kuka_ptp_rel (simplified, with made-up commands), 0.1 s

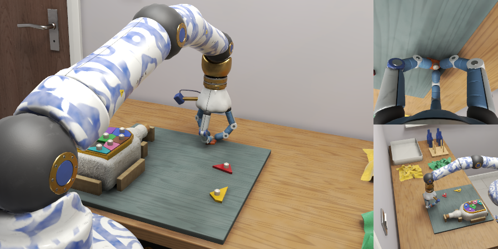R joints -22 65 -1 44 2 69 1, 660 240 20, 2 2 -100, 94 33 3, 18, tips 0 -17 133, 15 9 132, -14 9 132. Torso joints 477. Base. Camera -115 -420 456, 67 65 -36, 71 -70 5

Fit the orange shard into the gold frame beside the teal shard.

PTP_REL {A1 0.00, A2 -0.25, A3 0.00, A4 0.58, A5 0.00, A6 -0.33, A7 -0.01}
GRIP(17.9)
